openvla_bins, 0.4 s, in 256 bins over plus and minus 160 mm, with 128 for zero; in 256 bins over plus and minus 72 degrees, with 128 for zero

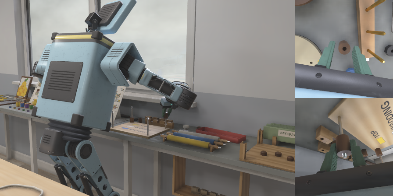R 118 107 1903, -22 79 58, -91 5 -40, 27. L -695 74 2365, 21 93 29, 56 13 -82, 37. Base. Camera 1274, 1 -99 -16

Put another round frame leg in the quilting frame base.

127 168 135 128 128 128 0 128 128 128 128 128 128 86 128 128 128
